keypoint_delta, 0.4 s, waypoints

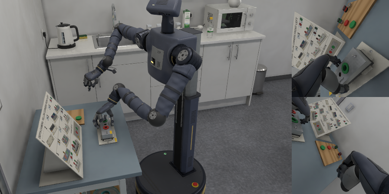R -389 775 1555, -35 93 -9, -59 -29 -75, 0, tips 21 44 81, 17 48 124, 6 43 74, -10 40 66, -22 38 60. L -252 854 1251, 9 92 -39, 97 0 23, 66, tips 15 -6 125, 24 -87 125, 7 -87 125, -10 -40 64, -21 -39 59. Base. Camera 897, -1 48 88, 100 2 0

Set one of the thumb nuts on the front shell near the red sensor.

R500500500t500500500i500500500m500500501r500499501l500500500 L500476500505500501496500499t500500500i500501500m500500500r500500502l500500500 B500500500
